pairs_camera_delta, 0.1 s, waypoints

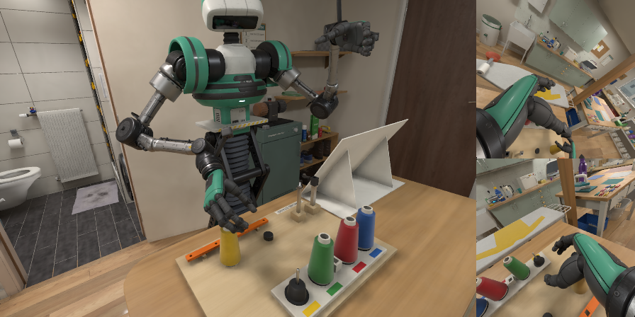R 19 134 520, 74 66 -7, -39 34 -86, 55, tips 15 12 125, 24 82 126, 7 82 125, -10 40 66, -21 39 60. L 258 -298 560, -68 53 -51, -70 -26 66, 96, tips 15 12 123, 21 -106 124, 4 -106 125, -13 -107 122, -28 -104 102. Base. Camera 464, -5 -93 -36

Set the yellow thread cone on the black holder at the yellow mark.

R: position x=-30 y=-3 z=+11 rotation rx=-1.1 ry=+0.8 rz=-0.6 grip=+1 thumb thumb_x=+0 thumb_y=+0 thumb_z=+0 index index_x=+0 index_y=+0 index_z=+0 middle middle_x=+0 middle_y=+0 middle_z=+0 ring ring_x=+0 ring_y=+0 ring_z=-1 little little_x=+0 little_y=+0 little_z=+0 | L: position x=+0 y=+0 z=+0 rotation rx=+0.0 ry=-0.2 rz=+0.0 | base forward=+0 left=+0 turn_left=+0.0
